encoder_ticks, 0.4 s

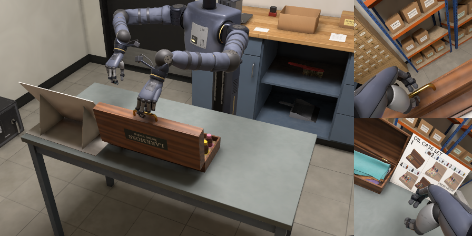R joints 87 45 -87 107 -118 60 -125, 575 -108 977, -1 14 -99, 96 28 3, 30, tips 15 24 125, 24 70 125, 6 69 125, -10 41 66, -21 39 60. L joints 93 39 -75 56 63 -72 44, 745 351 1079, 6 -13 -99, -91 -41 0, 16, tips 15 -33 124, 23 -63 125, 6 -63 125, -10 -40 66, -21 -39 59. Torso joints 672. Base. Camera 1451 1393 1885, -53 -64 -56, -76 65 -1
3037,2558,1054,3267,708,2732,630,30,15,24,125,24,70,125,6,69,125,-10,41,66,-21,39,60,3107,2487,1189,2689,2770,1226,2553,16,15,-33,124,23,-63,125,6,-63,125,-10,-40,66,-21,-39,59,672,0,0,2048

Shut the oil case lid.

3037,2558,1054,3267,708,2732,630,30,15,24,125,24,70,125,7,69,126,-10,40,66,-21,39,60,3107,2487,1189,2689,2770,1226,2552,7,15,-37,124,23,-58,125,6,-58,125,-10,-40,66,-21,-39,59,672,0,0,2048
